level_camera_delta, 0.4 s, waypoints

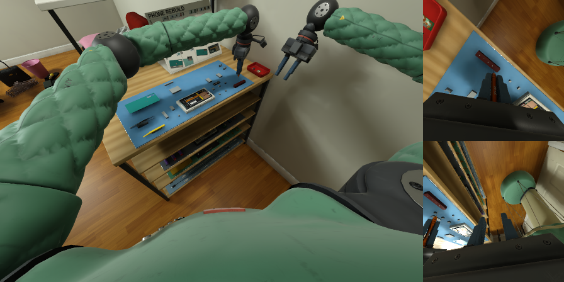R 302 351 572, -39 87 -31, 62 0 -79, 34. L 142 411 707, 0 100 -1, -40 -1 -91, 12. Base. Camera 508, 0 83 55, 100 0 0

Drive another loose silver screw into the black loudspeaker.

R500500500 L505518503501496500488 B500500500
